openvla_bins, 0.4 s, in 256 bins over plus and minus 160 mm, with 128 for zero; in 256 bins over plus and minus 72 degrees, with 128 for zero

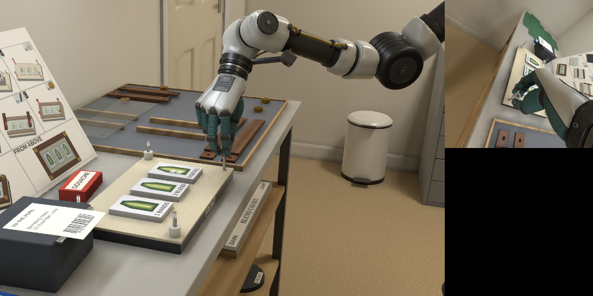R 5 -1 1039, -3 94 33, -43 28 -86, 8, tips 15 34 124, 24 56 126, 6 58 125, -10 43 56, -22 42 51. Base. Camera 434, 3 -94 -35

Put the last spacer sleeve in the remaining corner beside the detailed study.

128 131 129 128 128 128 0 128 128 128 127 127 128 128 128 128 128 128 128 128 128 128 128 128 128
